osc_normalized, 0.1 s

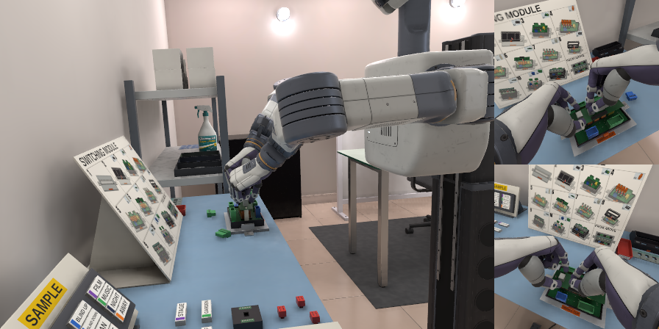R 469 -135 92, -9 50 -86, 100 2 -9, 0, tips 16 39 124, 17 50 125, 6 44 66, -10 42 59, -21 41 54. L 467 -101 83, -2 -44 -90, -100 6 -1, 10, tips 16 -29 124, 15 -66 125, 6 -43 74, -10 -41 66, -21 -40 59. Base. Camera 560 860 351, -11 -98 -18, -99 12 -6

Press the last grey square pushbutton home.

[0.002, 0.001, 0.036, 0.000, 0.000, 0.000, 1.00, 0.000, 0.000, 0.000, 0.000, -0.006, 0.000, 0.000, 0.000, 0.000, 0.000, 0.000, 0.000, 0.000, 0.000, 0.000, 0.001, 0.012, 0.032, 0.000, 0.000, 0.000, 0.79, 0.000, 0.000, 0.000, 0.000, 0.000, 0.000, 0.000, 0.000, 0.000, 0.000, 0.000, 0.000, 0.000, 0.000, 0.000, 0.000, 0.000, 0.000]
